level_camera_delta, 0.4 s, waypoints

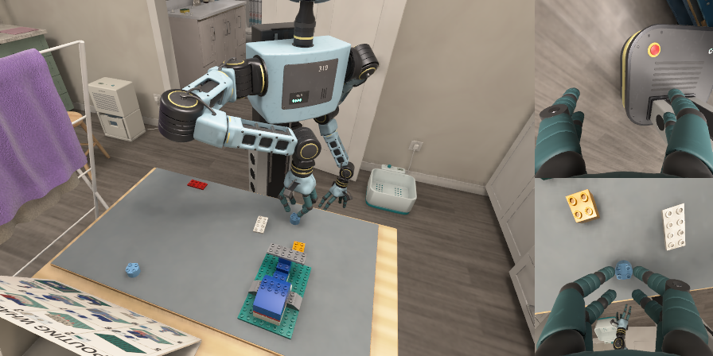R 104 605 623, -1 100 0, -87 -1 49, 23, tips 19 -19 131, 19 20 131, -19 19 131, -19 -19 131. L 363 1031 1076, -16 98 -7, -89 -18 -42, 112, tips 19 66 131, 19 -66 131, -19 -66 131, -19 66 131. Base. Camera 1499, 2 62 78, 100 -3 0

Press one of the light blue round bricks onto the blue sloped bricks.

R500507500500499500501t500500499i500500500m500500500r500500500 L500499500i500500500m500500500r500500500 B500500500
